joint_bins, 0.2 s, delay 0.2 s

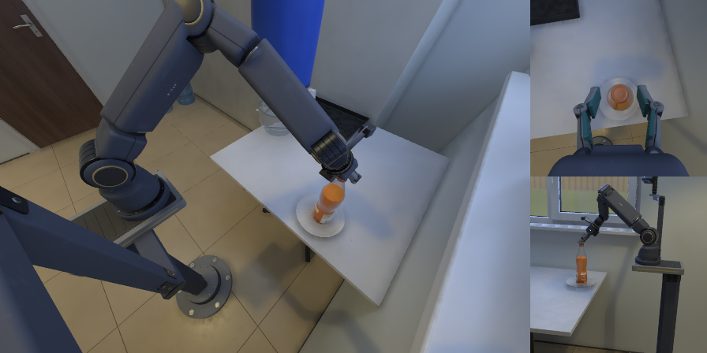R joints 10 48 -53 100 95 55 76, 559 -334 303, 64 -7 -76, -11 -99 0, 60. Camera 163 -406 693, 44 44 -78, 71 -71 0

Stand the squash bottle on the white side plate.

122 118 117 132 117 134 133 255
